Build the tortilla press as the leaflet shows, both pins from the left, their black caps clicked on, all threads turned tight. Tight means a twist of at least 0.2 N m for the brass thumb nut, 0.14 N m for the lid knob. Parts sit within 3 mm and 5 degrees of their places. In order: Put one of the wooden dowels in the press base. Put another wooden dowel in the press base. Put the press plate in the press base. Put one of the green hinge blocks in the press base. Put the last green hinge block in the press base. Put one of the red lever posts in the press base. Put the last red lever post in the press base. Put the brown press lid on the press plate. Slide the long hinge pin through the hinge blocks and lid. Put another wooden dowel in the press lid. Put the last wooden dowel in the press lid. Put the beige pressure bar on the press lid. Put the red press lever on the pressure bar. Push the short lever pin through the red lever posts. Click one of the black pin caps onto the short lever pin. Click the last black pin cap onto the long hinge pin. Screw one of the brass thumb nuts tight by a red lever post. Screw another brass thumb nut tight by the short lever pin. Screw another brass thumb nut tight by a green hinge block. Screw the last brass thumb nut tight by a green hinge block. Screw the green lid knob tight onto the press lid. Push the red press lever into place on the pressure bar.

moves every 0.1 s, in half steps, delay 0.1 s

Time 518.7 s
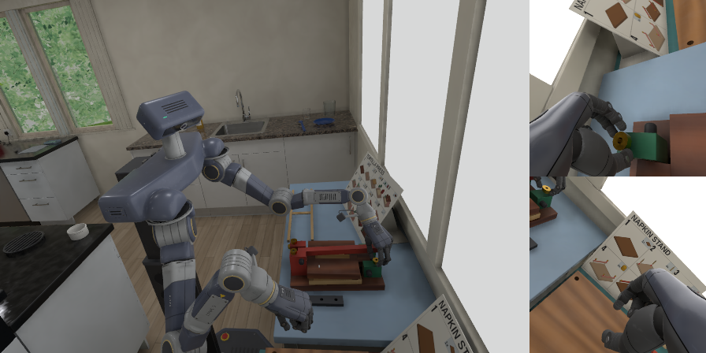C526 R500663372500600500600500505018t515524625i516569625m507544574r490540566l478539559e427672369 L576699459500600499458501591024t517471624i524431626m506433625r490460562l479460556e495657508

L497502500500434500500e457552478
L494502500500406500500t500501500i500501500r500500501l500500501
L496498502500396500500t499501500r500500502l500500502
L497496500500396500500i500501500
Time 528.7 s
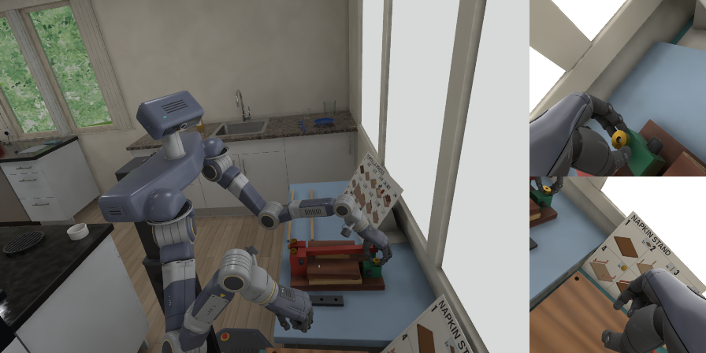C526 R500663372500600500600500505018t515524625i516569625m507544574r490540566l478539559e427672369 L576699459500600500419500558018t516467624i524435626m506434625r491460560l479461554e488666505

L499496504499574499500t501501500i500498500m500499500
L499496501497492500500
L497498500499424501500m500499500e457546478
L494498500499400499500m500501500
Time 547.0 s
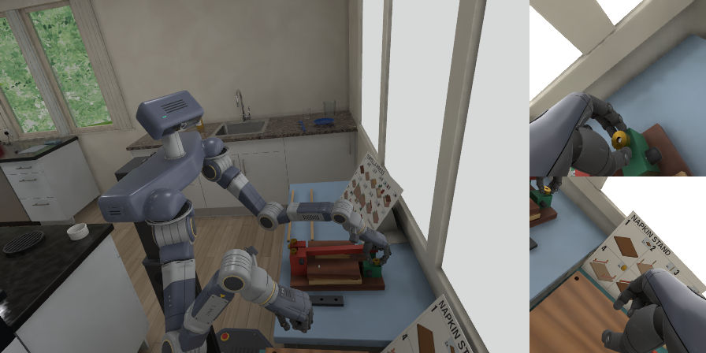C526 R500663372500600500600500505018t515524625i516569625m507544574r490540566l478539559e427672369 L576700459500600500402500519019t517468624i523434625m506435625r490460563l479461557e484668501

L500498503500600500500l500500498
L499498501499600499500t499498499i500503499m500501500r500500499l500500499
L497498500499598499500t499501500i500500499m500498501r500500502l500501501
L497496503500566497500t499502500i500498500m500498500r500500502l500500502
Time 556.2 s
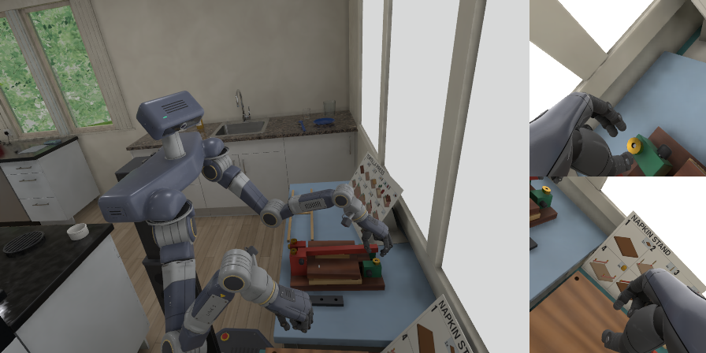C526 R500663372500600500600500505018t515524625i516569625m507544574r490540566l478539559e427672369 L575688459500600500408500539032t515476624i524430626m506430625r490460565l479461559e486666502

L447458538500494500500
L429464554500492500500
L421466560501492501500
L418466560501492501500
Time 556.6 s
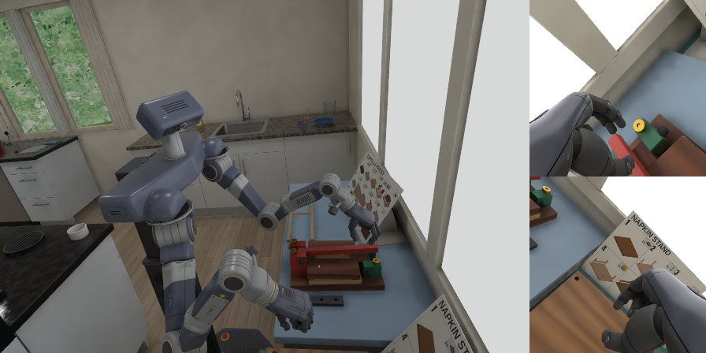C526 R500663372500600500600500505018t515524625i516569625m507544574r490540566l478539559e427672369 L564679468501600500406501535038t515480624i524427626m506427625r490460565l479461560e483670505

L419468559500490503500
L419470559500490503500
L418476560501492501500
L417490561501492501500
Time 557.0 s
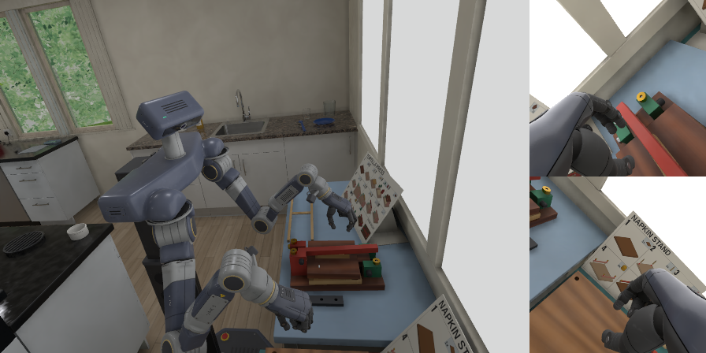C526 R500663372500600500600500505018t515524625i516569625m507544574r490540566l478539559e427672369 L545672482501600500404501527038t515480624i524426626m506427625r490460565l479461560e473679510

L417510561500490503500
L422530558500490503500
L426548554501492501500
L430560550501492501500
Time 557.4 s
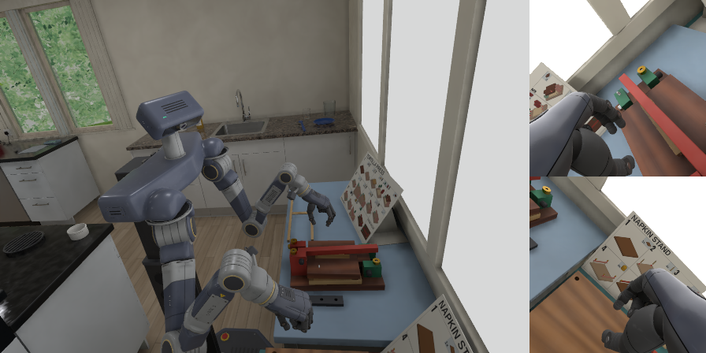C526 R500663372500600500600500505018t515524625i516569625m507544574r490540566l478539559e427672369 L528677494501600500402501521038t515480624i524426626m506427625r490460566l479461560e459687516

L433564550500492503500
L435564548499494501500
L435564548500494500500
L435564548500492500500
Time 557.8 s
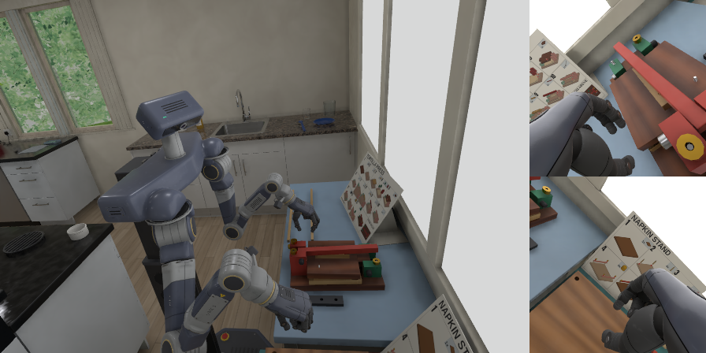C526 R500663372500600500600500505018t515524625i516569625m507544574r490540566l478539559e427672369 L516690503500600500401500516038t515480624i524426626m506427625r490460566l479461560e440691521

L435564548500492500500
L439562544501494501500
L447556538501494501500
L462550528
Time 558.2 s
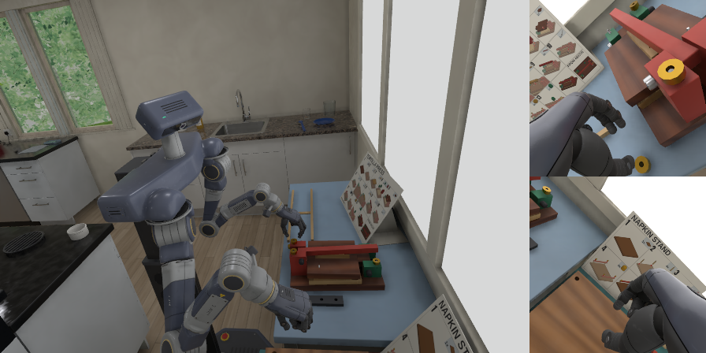C526 R500663372500600500600500505018t515524625i516569625m507544574r490540566l478539559e427672369 L502705514500600500401500510038t515480624i524426626m506427625r490460566l479461560e407687528

L481546515
L494532506
L499514501
hold
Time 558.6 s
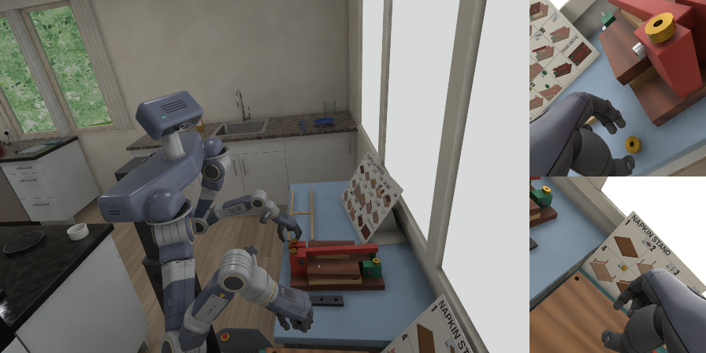C526 R500663372500600500600500505018t515524625i516569625m507544574r490540566l478539559e427672369 L500712515500600500400499510038t515480624i524426626m506427625r490460566l479461560e401684529

hold
hold
L497516500499498499500
L497532500t500495500i500506500m500504500
L497536500t500494500m500505500
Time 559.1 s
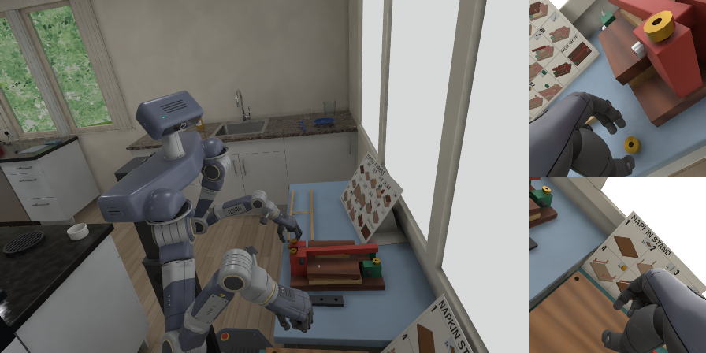C526 R500663372500600500600500505018t515524625i516569625m507544574r490540566l478539559e427672369 L499713515500600500400500509038t515480624i524426626m506427625r490460566l479461560e400683529

L497530500i500506500m500505500
L499518501t500495500i500507500m500505500
L499506501t500496500i500506500m500505500
Lt500496500i499507500m500505500
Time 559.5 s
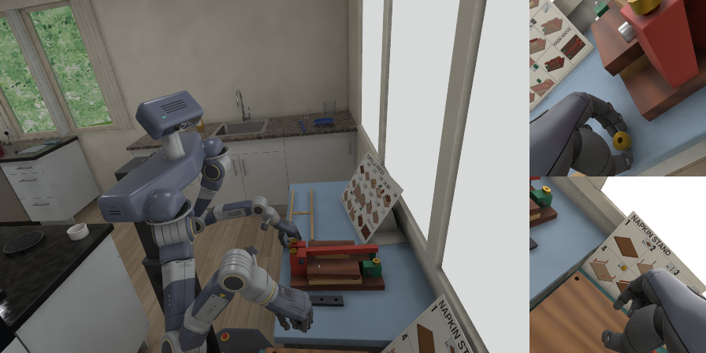C526 R500663372500600500600500505018t515524625i516569625m507544574r490540566l478539559e427672369 L499719515500600500400500509025t515474624i524434626m506433625r490460566l479461560e398682529

Lt500501500i499502499m500505500
Lm500505500
Lt500496499i500504499m500501499
Lt500490498i500506499m500501499r500499499l500500499
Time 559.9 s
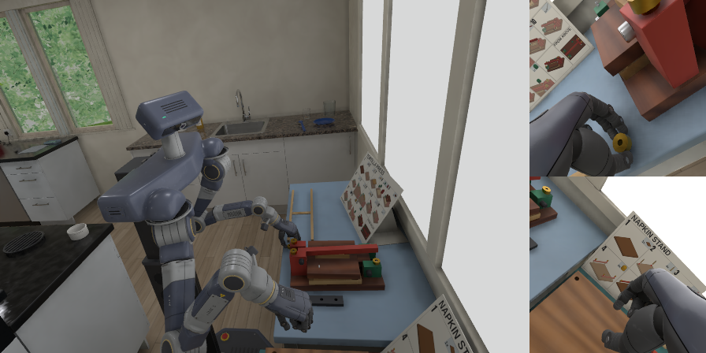C526 R500663372500600500600500505018t515524625i516569625m507544574r490540566l478539559e427672369 L499719515500600500400500509021t515474625i524438625m506438626r490460566l479461560e398682529

Lt500488497r500500497l501500497
Lm500503499
L499496501t502490498r500500497
L499482501i499506498m500504498r500500497l501500497
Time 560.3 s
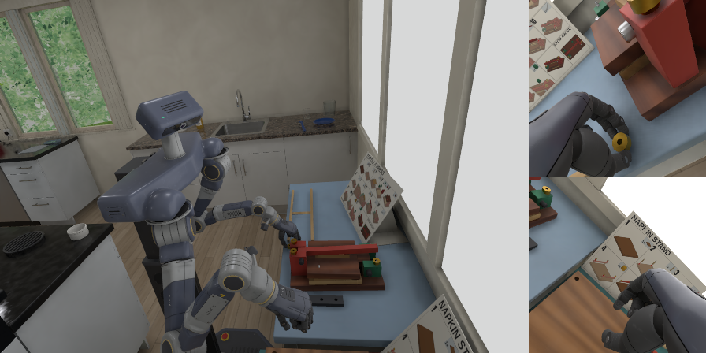C526 R500663372500600500600500505018t515524625i516569625m507544574r490540566l478539559e427672369 L499719515500600500400500509019t514471624i525439626m506437625r490460563l479461557e398682529

L499466501
L499458501r500500497
L499462501r500500497l500500498
L499478501t502489498l500500498
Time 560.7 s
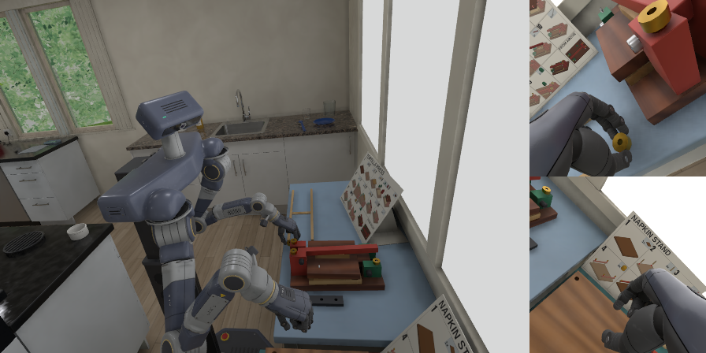C526 R500663372500600500600500505018t515524625i516569625m507544574r490540566l478539559e427672369 L499714515500600500400500509019t514472624i525439626m507437625r491460560l480461555e399683529

L499492501t503489497r499499498
Ll500499498
Li498507498m499504498
Lr500499499
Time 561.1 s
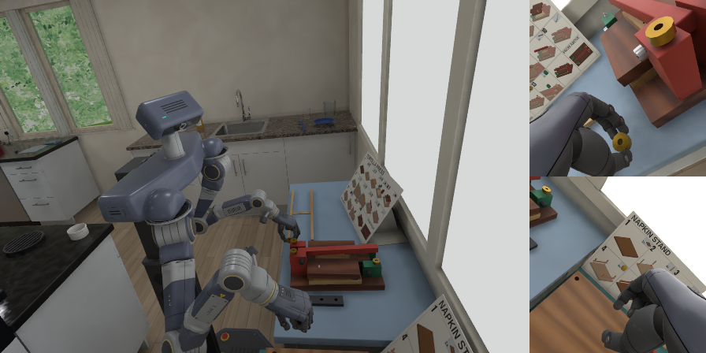C526 R500663372500600500600500505018t515524625i516569625m507544574r490540566l478539559e427672369 L499711515500600500400500509018t515471624i525439626m507437625r490460557l479460552e400684529

Lt502489497r500498499l500499499
L499500501m500504499
L499502501t501488497
Lr500499499l500499500
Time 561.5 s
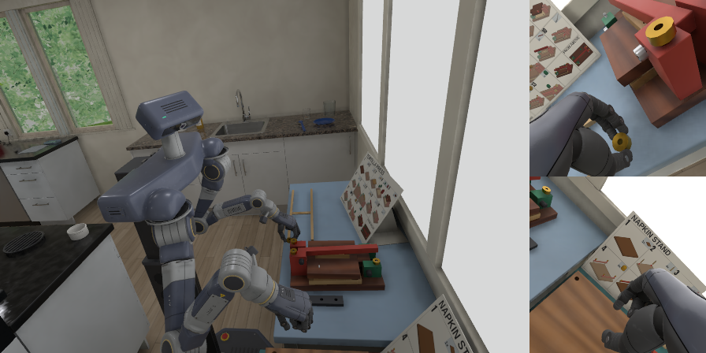C526 R500663372500600500600500505018t515524625i516569625m507544574r490540566l478539559e427672369 L499711515500600500400500509018t516471624i524438626m506438625r490458556l478459551e400684529

hold
hold
L499476501
L501450499500498500500
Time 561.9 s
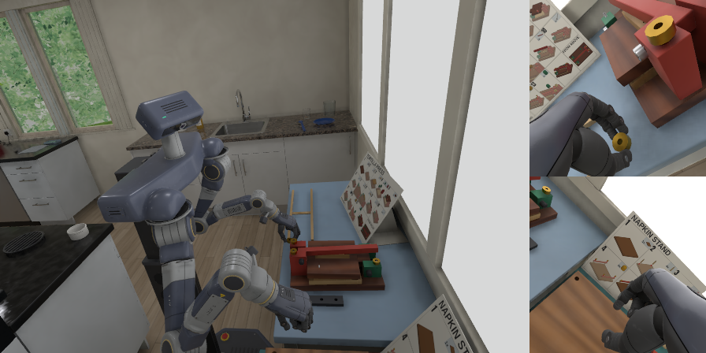C526 R500663372500600500600500505018t515524625i516569625m507544574r490540566l478539559e427672369 L499711515500600500400500509018t515471624i524438626m506437625r490457556l478458551e400684529

L522436491500492500500
L546436483500486500500
L572454474499480499500
L588478465499474499500
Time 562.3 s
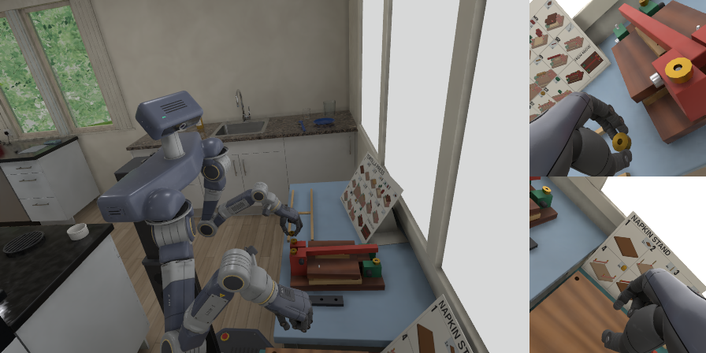C526 R500663372500600500600500505018t515524625i516569625m507544574r490540566l478539559e427672369 L507698512501600500400501501018t515471624i524438626m506437625r490457556l478458551e421691526

L594488462499470499500
L595488464499470499500
L595488464499470499500
L595488464499470499500
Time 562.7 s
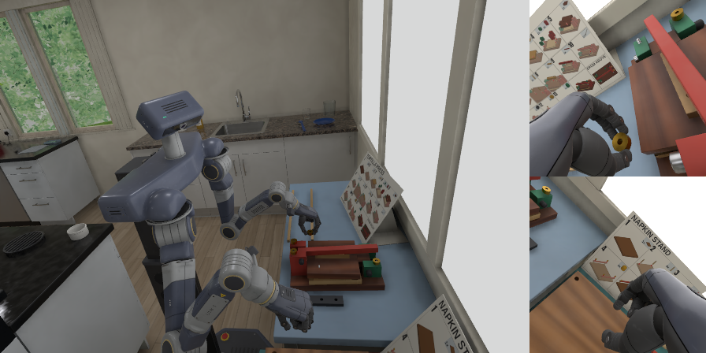C526 R500663372500600500600500505018t515524625i516569625m507544574r490540566l478539559e427672369 L525695505501600499402501482018t515471624i524438626m506437625r490457556l478458551e440691522

L595488464499470499500
L594488462499472499500
L594488462499472499500
L595488464499472499500
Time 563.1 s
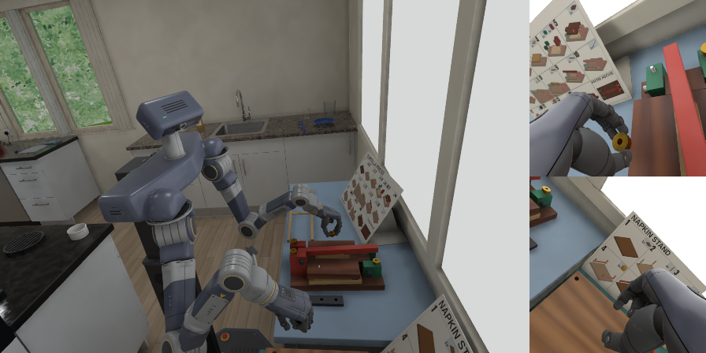C526 R500663372500600500600500505018t515524625i516569625m507544574r490540566l478539559e427672369 L549693495501600499409500458018t515471624i524438626m506437625r490457556l478458551e467683511

L595488464500470497500
L592488464498470496500
L587490467497474497500
L577496471499478499500
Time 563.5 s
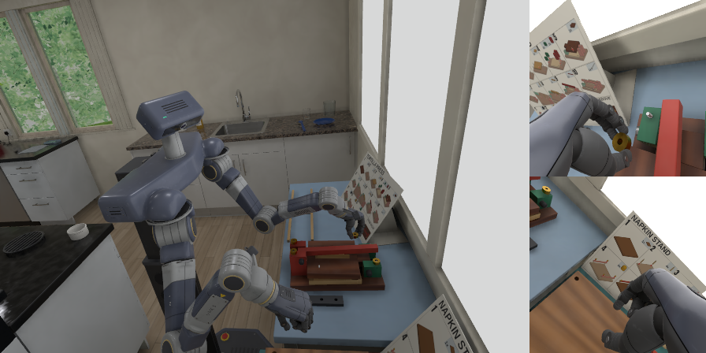C526 R500663372500600500600500505018t515524625i516569625m507544574r490540566l478539559e427672369 L567691487502600499419501441018t515471624i524438626m506437625r490457556l478458551e480673504

L548514485499486499500
L518530495499494499500
L501524501
L497508503
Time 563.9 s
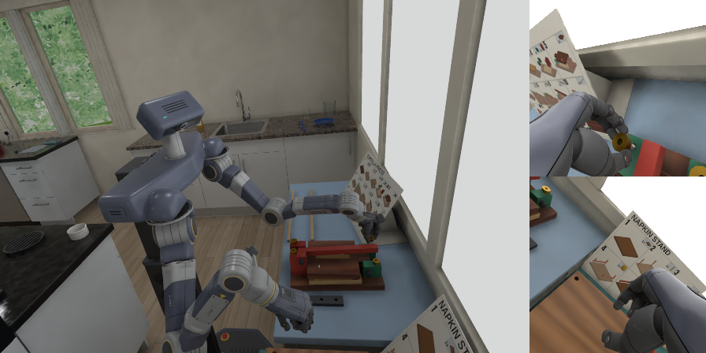C526 R500663372500600500600500505018t515524625i516569625m507544574r490540566l478539559e427672369 L579694483502600499427501432018t515471624i524438626m506437625r490457556l478458551e488662499

hold
hold
L497504503499500499500
L497510506
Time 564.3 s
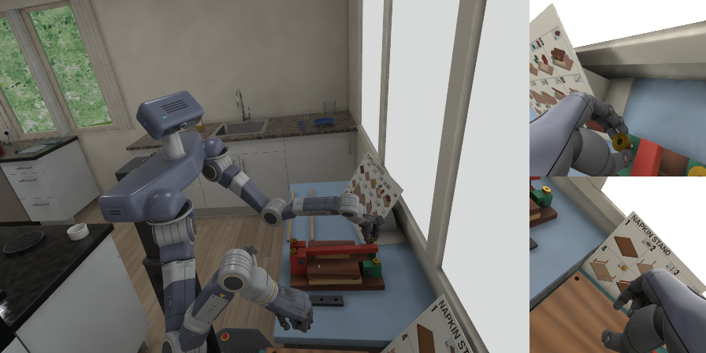C526 R500663372500600500600500505018t515524625i516569625m507544574r490540566l478539559e427672369 L579695483503600498427501432018t515471624i524438626m506437625r490457556l478458551e488663499

L497512506
L497508503
L497510503
L497512503499508499500
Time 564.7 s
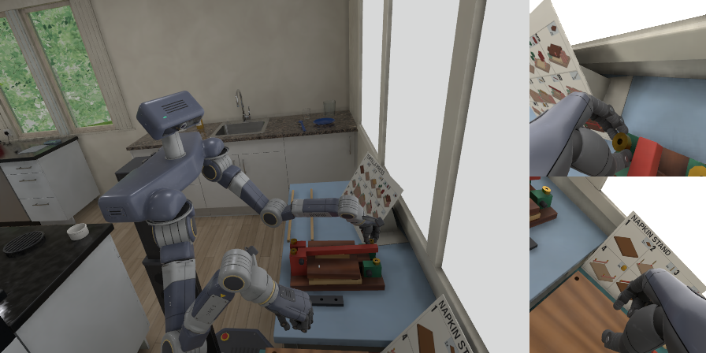C526 R500663372500600500600500505018t515524625i516569625m507544574r490540566l478539559e427672369 L579697483503600498427501432018t515471624i524438626m506437625r490457556l478458551e487664500

L499508501499546499500
L499502501500588500500
L497502503500606500500
L497502503500608500500
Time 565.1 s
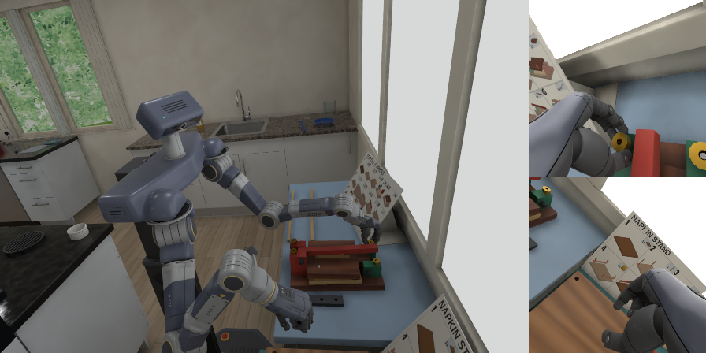C526 R500663372500600500600500505018t515524625i516569625m507544574r490540566l478539559e427672369 L579698483502600497408501460018t515471624i524439626m506437625r490457556l478458551e483670505

L497502503500608500500
L499502501499608499500
L499502501499606499500
L497502503500606500500
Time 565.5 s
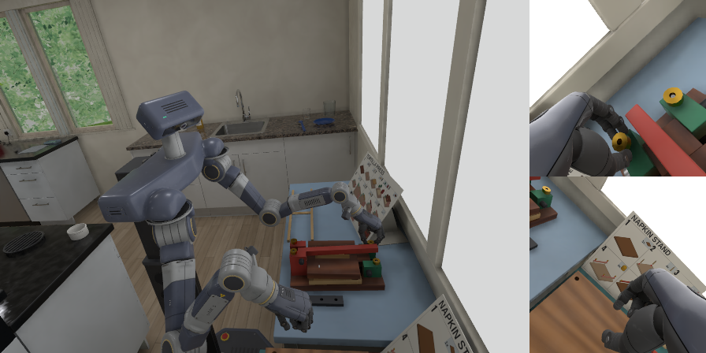C526 R500663372500600500600500505018t515524625i516569625m507544574r490540566l478539559e427672369 L579699483499600496407500538018t515471624i524439626m506438625r490457556l478458551e484671514

L497500503499576499500
L499500501497532500500
hold
hold
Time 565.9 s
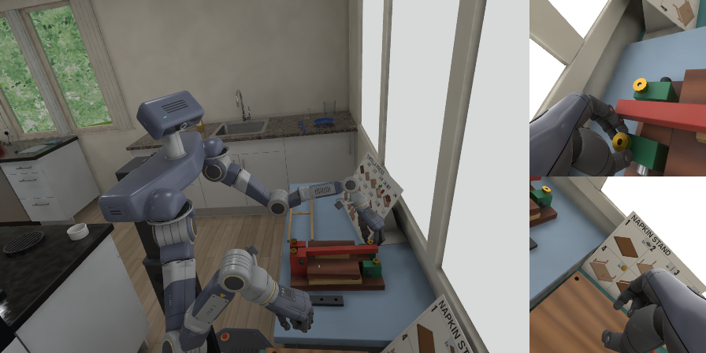C526 R500663372500600500600500505018t515524625i516569625m507544574r490540566l478539559e427672369 L579699483497600497440501580018t516472624i524439626m506438625r490457556l478458551e492663518

L494500503504456498500t500489497
L493500502508412497500t500495499i499503499m500502499
L493500502507396498500t501501500i500499500m500501500
L494500503503394500500t502503500i500498500m500499500
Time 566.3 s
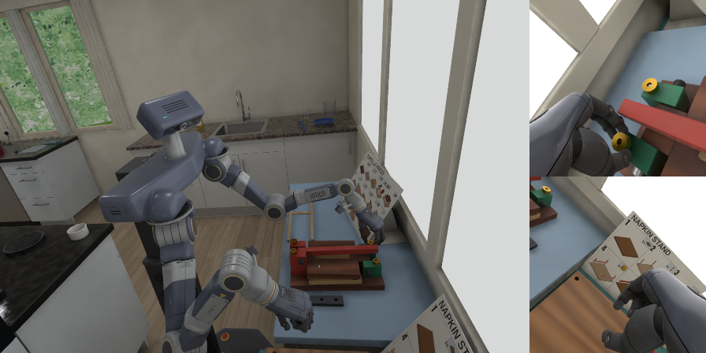C526 R500663372500600500600500505018t515524625i516569625m507544574r490540566l478539559e427672369 L578698483499600500413500549018t514471624i524439626m506436625r490457556l478458551e485671515

L496500504501392499500t501504500i500497500m500499499
L497502503501392499500t499498500i500502499m500501499r500502505l501502504
L499500501500390500500t499495500i500502499m500501499r500503510l501503509
L499498501500388500500i499502500m500501500
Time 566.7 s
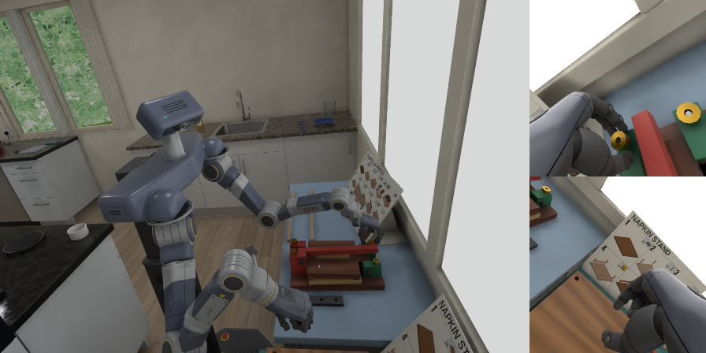C526 R500663372500600500600500505018t515524625i516569625m507544574r490540566l478539559e427672369 L578699483500600500401500483024t516473624i524436626m506433625r490458557l478459552e483671508

L497496503503420500500t500496500i499501500
Lt500499500i499502500
L496498504500526500500t501495498i499505498m500504498r500500499l500500499
L494498506500578500500t501491497i499507498m500506498r500500497l501500497
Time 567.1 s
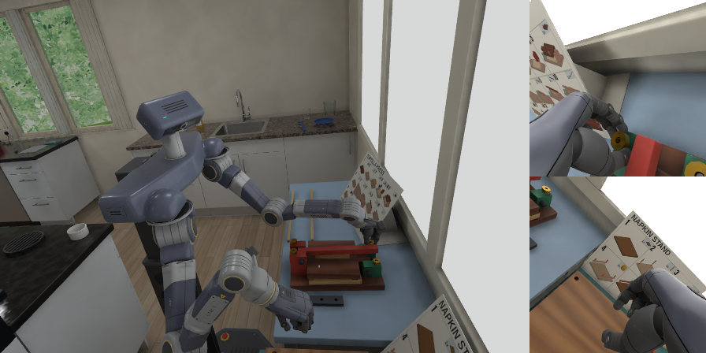C526 R500663372500600500600500505018t515524625i516569625m507544574r490540566l478539559e427672369 L578699483500600500426500433020t515469625i524436626m506433626r490460566l479461560e488662499

L494498506500604500500t501490497m500506498
L496496504499608499500t499491498r500500497l501499497
L497496503499608499500t498492498i498508498r500500497l501500497
L499496504499608499500
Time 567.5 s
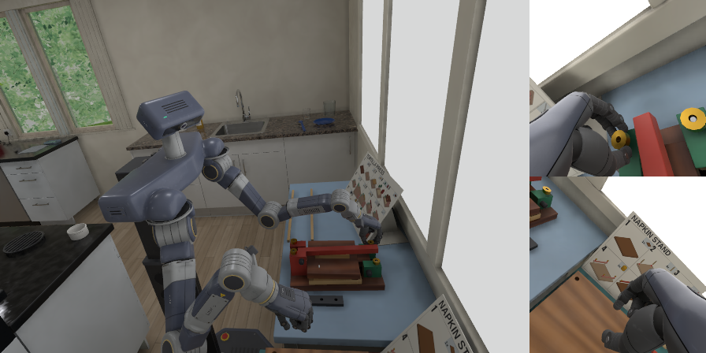C526 R500663372500600500600500505018t515524625i516569625m507544574r490540566l478539559e427672369 L578699483499600500400499503018t517468624i525436626m506434625r490460562l479461556e482672511

L499496504499608499500t499496499i499504499m500503499r500500499l500500499
L499496504499608499500t501500500i501500500m500501500r500500502l500500501
L499496504497568497500t501501500i501498500m500498500r500500502
L497496503499486499500t501502500i500497500m500498500l500500502
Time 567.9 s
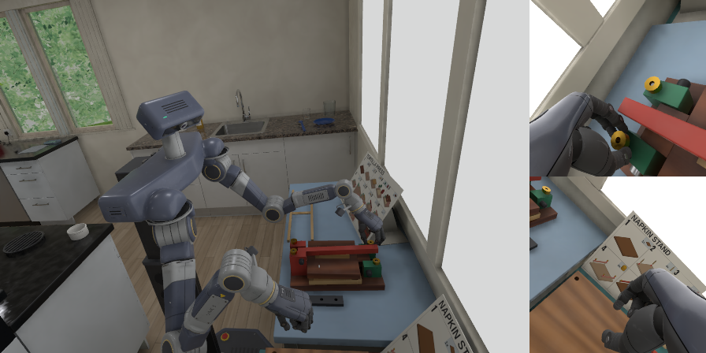C526 R500663372500600500600500505018t515524625i516569625m507544574r490540566l478539559e427672369 L578699483499600501425498566019t516469624i524436626m506434625r490460561l479461555e488668517

L496498499500420500500l500500501
L497496497499396499500m500499500
L499496499499394499500m500501500
L500498500500394500500
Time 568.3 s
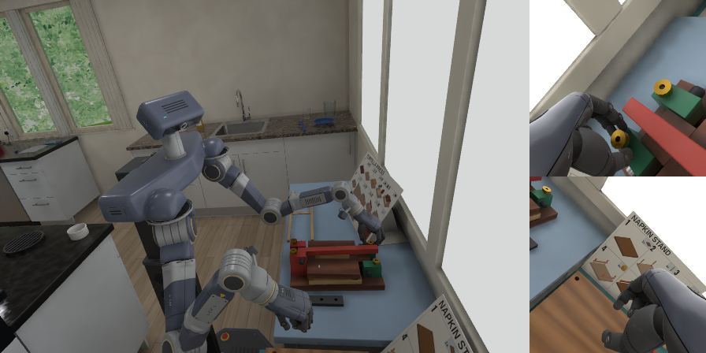C526 R500663372500600500600500505018t515524625i516569625m507544574r490540566l478539559e427672369 L578699483499600500405499533023t517470624i525433626m506432625r490460562l479461557e483672514

L500500500501394499500t498496501i499507500m500501500r500499504l500500503
L500498500501392499500i499502500
L499498499501400499500t499499500
L497496500501438499500t501496498i499503498m500503499r499500500
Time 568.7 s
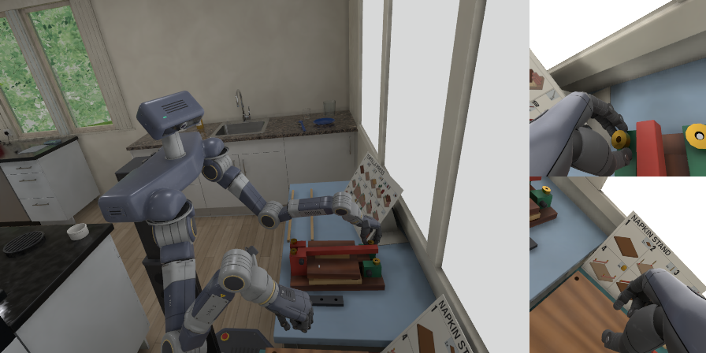C526 R500663372500600500600500505018t515524625i516569625m507544574r490540566l478539559e427672369 L578699483500600500411500455021t515470625i524435626m506433625r491460565l479461559e485668504

L497496503500488500500t502492497i499506498m500505498r499500497l500500498
L497498506499548501500t501490497i499508498m500507498l501500497
L496498504499592501500r500500497
L496498504500606500500m500505499r500500497l501499497
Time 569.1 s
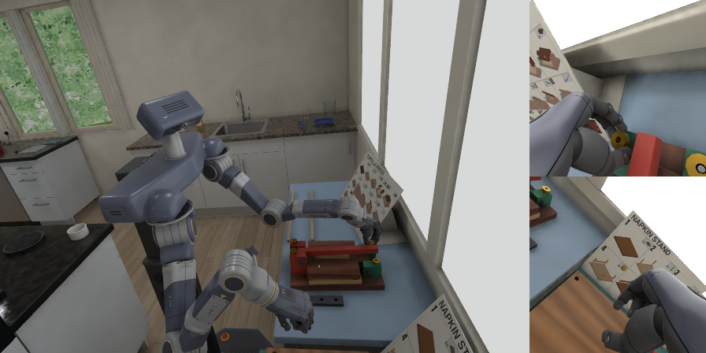C526 R500663372500600500600500506018t515524625i516569625m507544574r490540566l478539559e427672369 L578699483499600500412499453018t516468624i524436625m506434625r490460563l479461557e484669504

L496498504499608499500t499491497
L499498504499608499500r500500497l500500498
L499498504499606499500t499493498i499506499m500504499l500500498
L499498504499606499500t500497499i500502499m500501499r500499500l501500500
